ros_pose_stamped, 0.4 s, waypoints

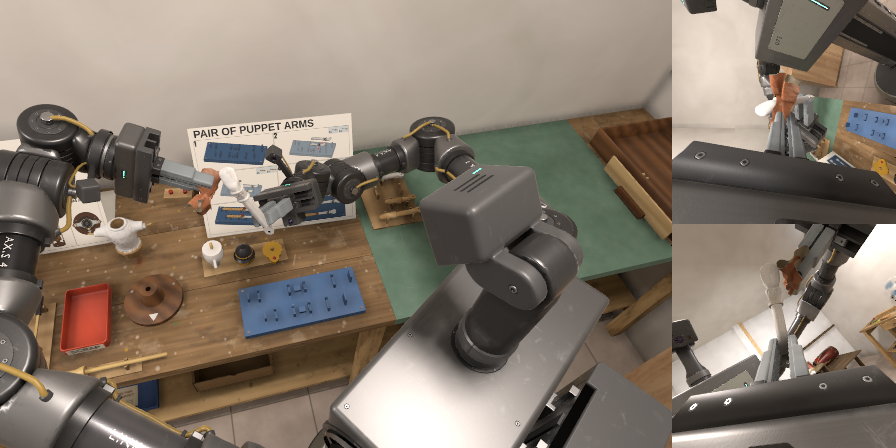R 421 17 458, -31 82 48, 72 53 -44, 13. L 485 71 533, -73 -61 -32, 23 22 -95, 2. Base. Camera 49 292 1047, 38 -47 -80, -73 -68 5
right_pose: {position: {x: 0.4211, y: 0.0167, z: 0.4580}, orientation: {x: -0.390, y: -0.331, z: -0.285, w: 0.811}}
right_gripper: {position: 0.0133}
left_pose: {position: {x: 0.4850, y: 0.0711, z: 0.5329}, orientation: {x: -0.336, y: -0.739, z: 0.526, w: 0.252}}
left_gripper: {position: 0.0018}
base: {forward: 0.0000, left: 0.0000, turn_left: 0.000}

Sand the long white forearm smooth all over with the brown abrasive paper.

right_pose: {position: {x: 0.4214, y: 0.0160, z: 0.4579}, orientation: {x: -0.389, y: -0.331, z: -0.285, w: 0.811}}
right_gripper: {position: 0.0000}
left_pose: {position: {x: 0.4801, y: 0.0661, z: 0.5375}, orientation: {x: -0.332, y: -0.741, z: 0.524, w: 0.257}}
left_gripper: {position: 0.0000}
